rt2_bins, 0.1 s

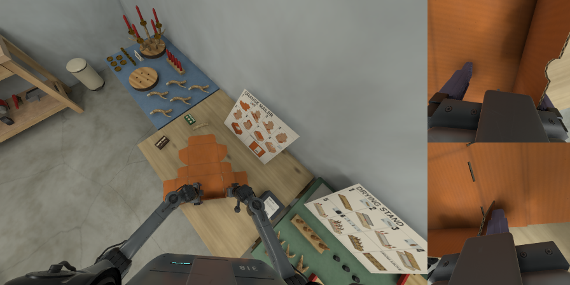R 265 -97 28, 10 22 -97, 17 -97 -20, 0. L 236 93 17, 3 -17 -98, -99 -16 0, 93. Base. Camera 216 3 966, 36 2 -93, 6 -100 0

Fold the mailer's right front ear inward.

0 128 137 128 130 128 128 254 128 128 128 128 128 128 0 128 128 128
